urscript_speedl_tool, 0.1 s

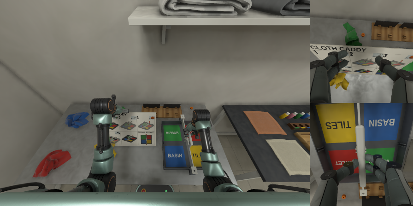R 247 695 315, 0 100 0, -100 0 -1, 9, tips 0 -13 145, 12 14 146, -12 14 146. L -223 543 399, 0 87 50, 100 0 0, 59, tips 0 39 146, 12 -38 147, -12 -38 147. Base. Head 0 49. Camera 1675, 0 75 66, 100 0 0

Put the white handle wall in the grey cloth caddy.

speedl(in_tool([-0.006, -0.002, 0.037, 0.00, 0.00, 0.00]), a=5) # right
rq_move(255) # right
set_thumb([0.000, 0.000, 0.000]) # right
set_index([0.000, 0.000, 0.000]) # right
set_middle([0.000, 0.000, 0.000]) # right
speedl(in_tool([0.000, 0.000, 0.000, 0.00, 0.00, 0.00]), a=5) # left
rq_move(134) # left
set_thumb([0.000, 0.000, 0.000]) # left
set_index([0.000, 0.000, 0.000]) # left
set_middle([0.000, 0.000, 0.000]) # left
set_base([0.000, 0.000, 0.00])
set_head([0.00, 0.00])
